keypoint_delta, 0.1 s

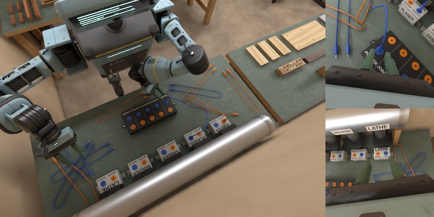R -321 645 58, 37 78 -50, -81 0 -59, 46. L 8 841 432, 62 73 -29, -42 0 -91, 27. Base. Camera 935, 2 92 39, 100 -2 0

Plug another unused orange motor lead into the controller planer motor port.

R500500500 L511460506491505498502498502
